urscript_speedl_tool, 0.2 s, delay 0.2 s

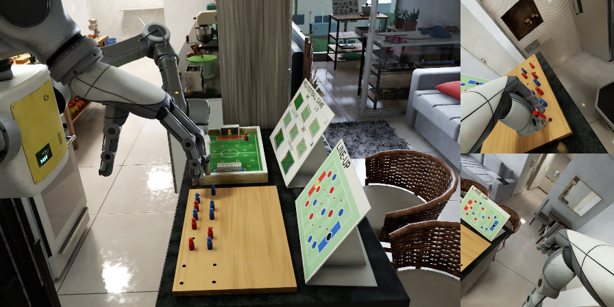R -120 248 470, 0 100 0, 100 0 0, 104, tips 9 -10 133, 25 112 135, 7 113 135, -11 113 131. L -136 656 1111, 0 100 -1, -11 1 99, 7, tips 16 -37 134, 26 -60 136, 6 -60 135, -10 -43 66. Base. Camera 730, -2 45 89, 100 5 0

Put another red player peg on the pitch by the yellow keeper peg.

speedl(in_tool([0.002, -0.004, -0.001, 0.00, 0.00, 0.00]), a=5) # right
rq_move(0) # right
set_thumb([0.000, 0.000, 0.000]) # right
set_index([0.000, 0.000, 0.000]) # right
set_middle([0.000, 0.000, 0.000]) # right
set_ring([0.000, 0.000, 0.000]) # right
speedl(in_tool([-0.095, 0.207, -0.053, -0.01, 0.02, -0.55]), a=5) # left
rq_move(255) # left
set_thumb([0.000, 0.000, 0.000]) # left
set_index([0.000, 0.000, 0.000]) # left
set_middle([0.001, -0.006, 0.001]) # left
set_ring([0.000, -0.005, -0.005]) # left
set_base([0.000, 0.000, 0.00])
